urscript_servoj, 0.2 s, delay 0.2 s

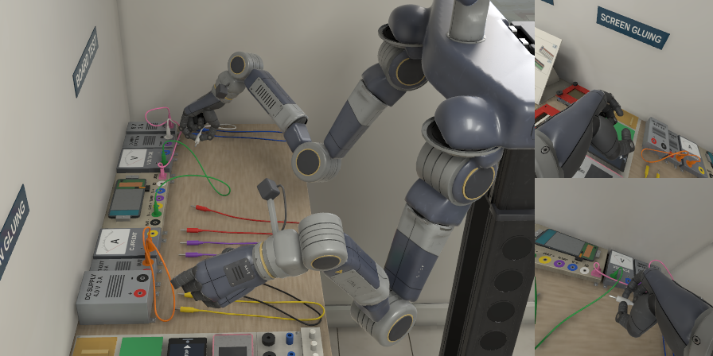R joints -2 40 46 89 -5 -87 -26, 545 -385 89, 5 15 -99, 96 -29 0, 0, tips 18 36 106, 19 56 108, 7 45 63, -10 43 56, -22 41 51. L joints 26 26 8 117 34 -90 40, 514 295 243, 50 -63 -59, -78 -62 0, 14, tips 17 -27 106, 17 -68 108, 6 -44 74, -10 -40 66, -21 -39 60. Torso joints 615. Base. Camera 430 1170 999, -3 -83 -55, -100 3 1
servoj([-0.0421, 0.7011, 0.8083, 1.5548, -0.0796, -1.5267, -0.4477]) # right
rq_move(255) # right
set_thumb([0.018, 0.036, 0.106]) # right
set_index([0.019, 0.056, 0.108]) # right
set_middle([0.007, 0.045, 0.063]) # right
set_ring([-0.010, 0.043, 0.056]) # right
set_little([-0.022, 0.041, 0.051]) # right
servoj([0.4602, 0.4472, 0.1391, 2.0376, 0.5984, -1.5702, 0.6923]) # left
rq_move(217) # left
set_thumb([0.017, -0.027, 0.106]) # left
set_index([0.017, -0.068, 0.108]) # left
set_middle([0.006, -0.044, 0.074]) # left
set_ring([-0.010, -0.040, 0.066]) # left
set_little([-0.021, -0.039, 0.060]) # left
set_torso([0.615])
set_base([0.000, 0.000, 0.0000])

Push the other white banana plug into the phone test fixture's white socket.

servoj([-0.1453, 0.7033, 0.6065, 1.5990, -0.3035, -1.4839, -0.5367]) # right
set_thumb([0.019, 0.042, 0.104]) # right
set_index([0.020, 0.050, 0.105]) # right
set_ring([-0.011, 0.043, 0.056]) # right
set_little([-0.022, 0.042, 0.051]) # right
set_thumb([0.016, -0.027, 0.107]) # left
set_index([0.018, -0.068, 0.108]) # left
set_base([0.000, 0.000, 0.0001])
